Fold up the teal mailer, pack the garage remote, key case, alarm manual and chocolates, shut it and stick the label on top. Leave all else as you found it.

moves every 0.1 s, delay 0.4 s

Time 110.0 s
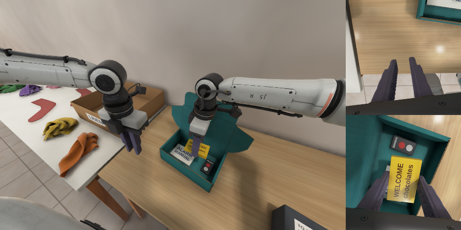C538 R521600325500600499450499413056e575523276 L466590313500600500594500465024e393513298

R500549504
R502536501501500500500
R501518500
R501508500
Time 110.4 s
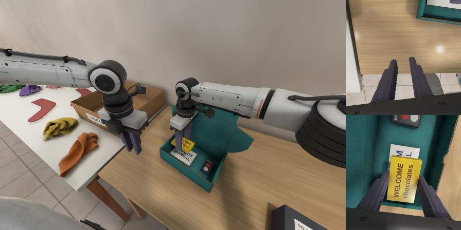C538 R512613334500600499440499420056e561533280 L466590313500600500594500465024e393513298

R501507500500500500510
hold
hold
R500500500
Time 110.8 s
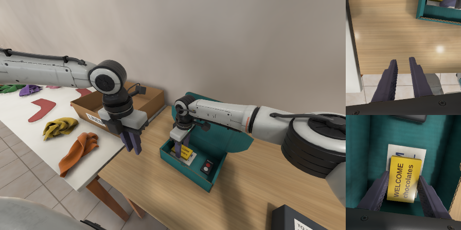C538 R512623334500600500440500420056e561539280 L466590313500600500594500465024e393513298

hold
hold
hold
hold
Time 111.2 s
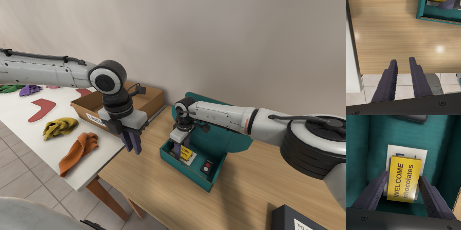C538 R512624334500600500440500420066e561539280 L466590313500600500594500465024e393513298

R500478500
R500455500
R501445500500498499500
R504450496500496499537
R518468484500495498500
R533487471499493497500e540478489
R540497465499492496500
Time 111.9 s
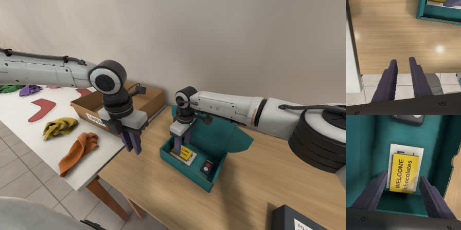C538 R512609334500600500441500419066e562531279 L466590313500600500594500465024e393513298

R540500463499491496500
R540501463499491496500
R541501464499492496500
R541502463499492496500
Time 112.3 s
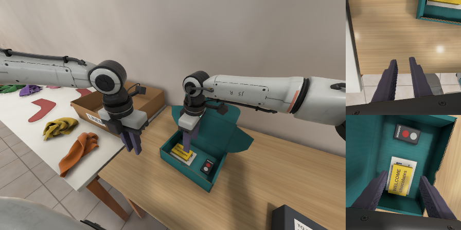C538 R526600322505600501451503413095e577521275 L466591313500600500594500465024e393513298

R540501463499492496500
R540501464499492496500
R542501465499491496500
R544501468499491496500e533496466
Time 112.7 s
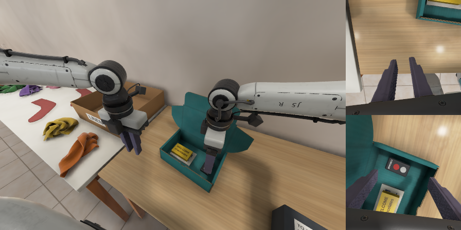C538 R541600308510599502461506408103e595517265 L466591313500600500594500465024e393513298

R546501474499492496500e530497464
R549501483499492496500e528502464
R552500490499492496500e526506464
R554500495499492496500e523506464
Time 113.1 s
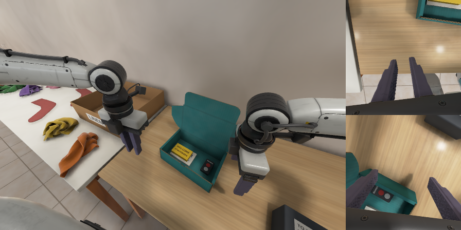C538 R559600293515599504474508404103e610515251 L466591313500600500594500465024e393513298

R554500497499492496500
R554500498499492496500
R553500497500492496500
R553500497500492496500
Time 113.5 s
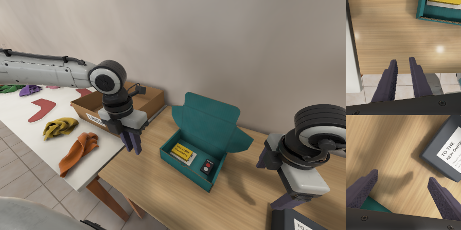C538 R581600288519598505487508401103e622517235 L466591313500600500594500465024e393513298

R553500498500492496500e509508469
R554500498500492496500e507507470
R554500498500491495500
R553500497500491495500
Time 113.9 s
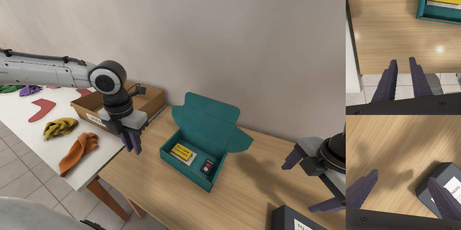C538 R605600287523597508499508400103e629522220 L466591313500600500594500465024e393513298

R553500497500492496500
R553500498500492496500
R553500498500492496500
R553500497500492496500
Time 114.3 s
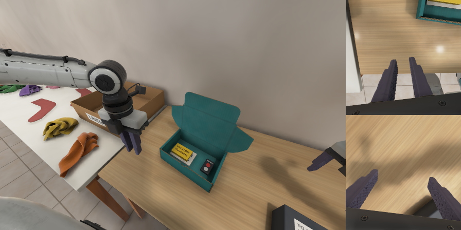C538 R628600286528595511513508401103e632526207 L466590313500600500594500465024e393513298

R554499498500491495500e500502490
R553499498500491495500
R553499498500492496500
R553501498500492496500
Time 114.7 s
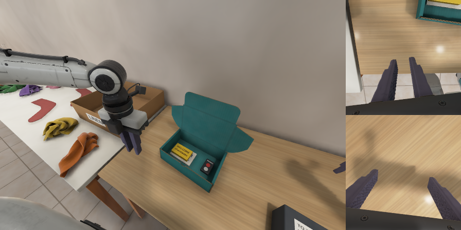C538 R651600285531594514525507403103e632530200 L466590313500600500594500465024e393513298

R553500498501492496500
R553499498501491496500
R553499498500491495500
R553501498500492495500
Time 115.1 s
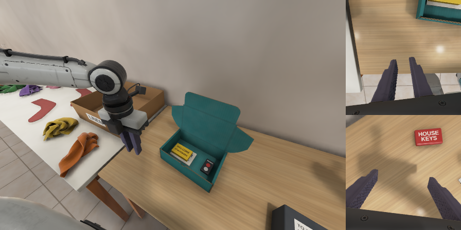C538 R675601284534592518537505407103e632531199 L466590313500600500594500465024e393513298

R550506499500492496500
R539520500500492496500
R525532500500492496500
R511525500501495497500
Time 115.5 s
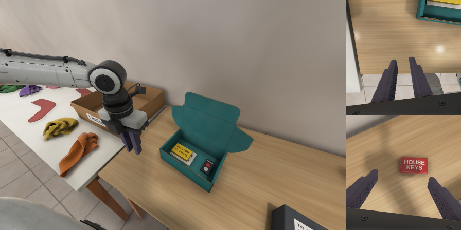C538 R698601282536590523549503413103e633532204 L466590313500600500594500465024e393513298

R503509501
R499500501500500499500
hold
hold
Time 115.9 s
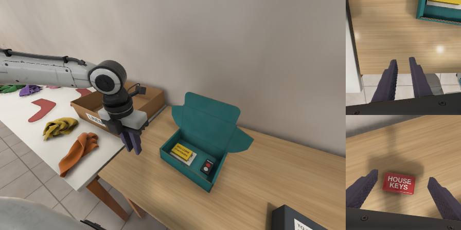C538 R710611282538589527558500419103e632537211 L466590313500600500594500465024e393513298

hold
hold
hold
R499500501e500497502
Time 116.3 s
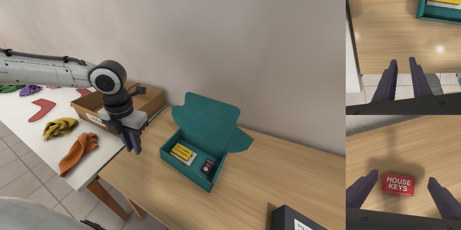C538 R710611282538588527558500419103e633537211 L466590313500600500594500465024e393513298

Re500496502
hold
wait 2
R497513501500499500500
R495526501
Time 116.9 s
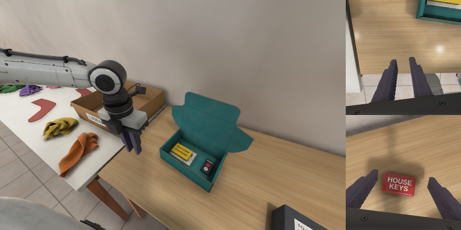C538 R710610282538588527558500419103e632536211 L466591313500600500594500465024e393513298

R496532501500499500500
R498529501
R499521501
R499513500
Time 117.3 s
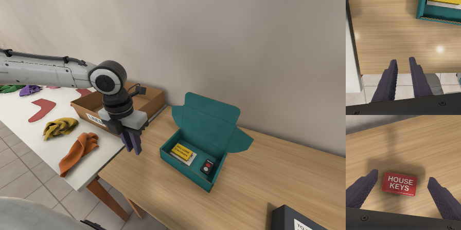C538 R708618283538588528559500419103e632538212 L466591313500600500594500465024e393513298

R500506500
hold
R500500500
R500500499500500500479
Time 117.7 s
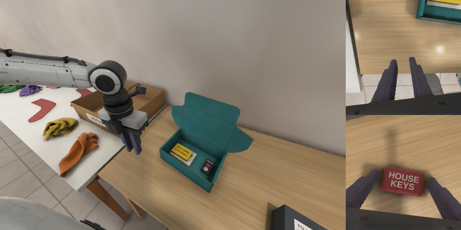C538 R708626283538588528559500419103e632542214 L466591313500600500594500465024e393513298

hold
hold
hold
hold
hold
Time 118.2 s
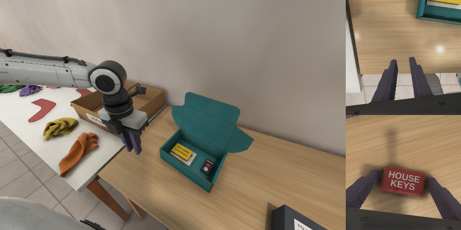C538 R708626283538588528559500419103e632542214 L466591313500600500594500465024e393513298

R500499500500500500496
R500493500
R500485500
R500473500
R500466500
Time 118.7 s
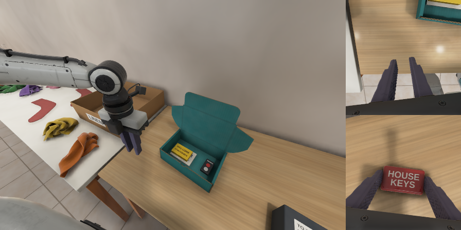C538 R708626283538588528559500419085e632542214 L466591313500600500594500465024e393513298

R499476500
R500491500
hold
hold
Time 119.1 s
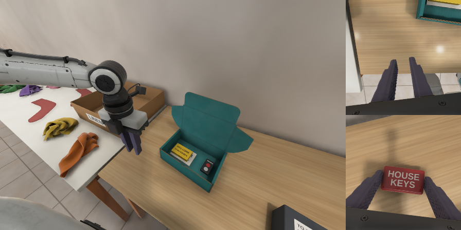C538 R708616283538588528559500419085e633538211 L466591313500600500594500465024e393513298

R482491503500499500500
R464483505500498500500
R453485505500498500500
R448494506500497501500
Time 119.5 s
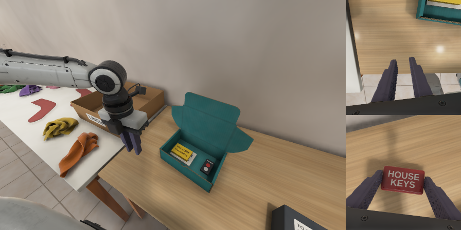C538 R707613283538588528559500420085e632537210 L466591313500600500594500465024e393513298

R446498507500497501500e499498482
R446498507500498501500e499498487
R445498506500498501500e499500490
R445499506500497501500e499499493
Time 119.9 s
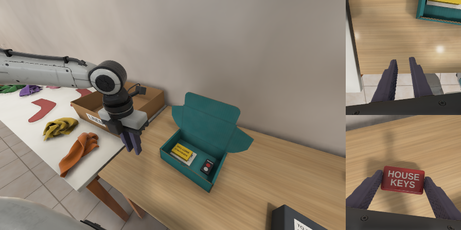C538 R690608285537588529562500421085e633535199 L466591313500600500594500465024e393513298

R446499506e500499499
R446498506499498501500
R446499507499497501500
R446498507500497500500
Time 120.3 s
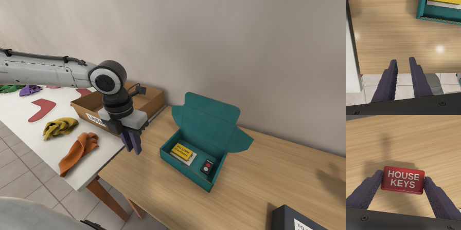C538 R663607288536588531565500424085e632534194 L466590313500600500594500465024e393513298

R446498506500497500500
R446498507e500490521
R446498507500498501500e498487528
R446498507500497501500
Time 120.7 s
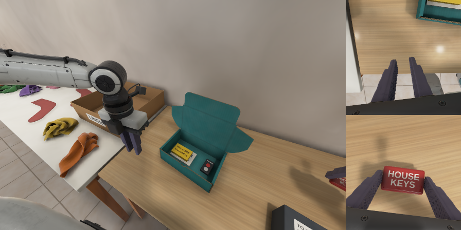C538 R639606291535588532567500426085e633533197 L466591313500600500594500465024e393513298

R446498506500497501500
R446498507500498501500
R446498508500498500500
R447498510500497500500e485485546
